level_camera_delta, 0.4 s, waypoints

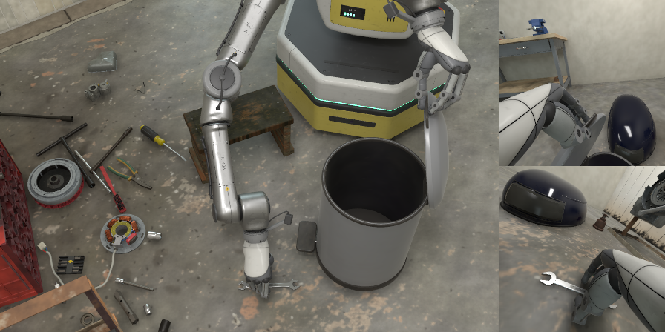R -17 1506 690, 16 98 -9, -15 -7 -99, 15, tips 16 28 122, 18 72 123, 7 47 80, -11 44 72. L 311 903 785, -22 85 -47, -74 16 65, 5, tips 16 -35 134, 25 -59 135, 6 -55 133, -11 -54 132. Camera 1510, -4 81 58, 100 5 0

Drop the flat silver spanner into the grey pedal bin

R500500500500502499492t501506500i501493500m500499500r500500499 L500500500500501500495t496486496i497512496m500500500r500500500
